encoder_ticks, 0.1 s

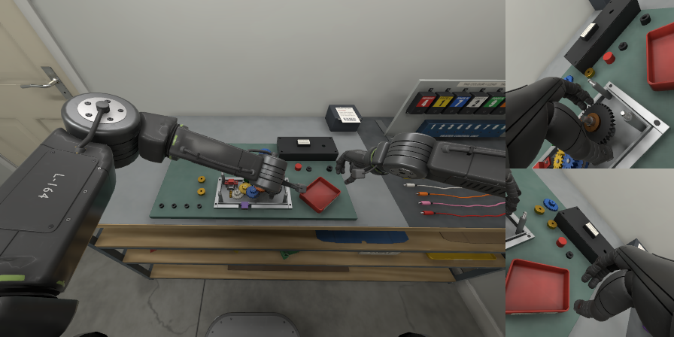R joints 111 72 -123 126 55 -51 58, 480 -263 127, 0 0 -100, 99 16 1, 25, tips 12 21 105, 20 58 106, 5 58 105, -8 34 56, -18 33 50. L joints 95 10 -114 104 49 -67 100, 486 -64 68, 0 0 -100, -98 18 0, 61, tips 12 -2 104, 20 -76 105, 6 -77 105, -8 -34 55, -18 -33 50. Torso joints 740. Base. Head 0 49. Camera 132 -2 558, 66 0 -75, 0 -100 0
3310,2866,650,3477,2679,1464,2708,25,12,21,105,20,58,106,5,58,105,-8,34,56,-18,33,50,3127,2156,748,3228,2602,1288,3182,61,12,-2,104,20,-76,105,6,-77,105,-8,-34,55,-18,-33,50,740,0,0,2048,2049,2602

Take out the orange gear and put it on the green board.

3310,2866,650,3477,2679,1464,2708,25,12,21,105,19,58,106,5,59,105,-8,34,55,-18,33,50,3127,2156,748,3228,2602,1288,3182,52,12,-8,104,20,-70,105,6,-72,105,-8,-34,55,-18,-33,50,740,0,0,2048,2048,2602
